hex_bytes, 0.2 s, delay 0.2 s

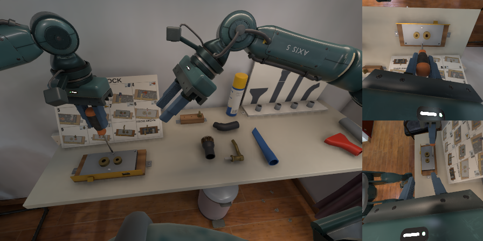R -40 218 287, -67 72 -17, -25 0 97, 43. L -221 273 303, -1 100 0, -100 -1 10, 25. Base. Head -14 41. Camera 441, 0 66 75, 100 0 0

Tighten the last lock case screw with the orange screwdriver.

8008008008008008009CB8177FF8027FB801299FF9800800800800800
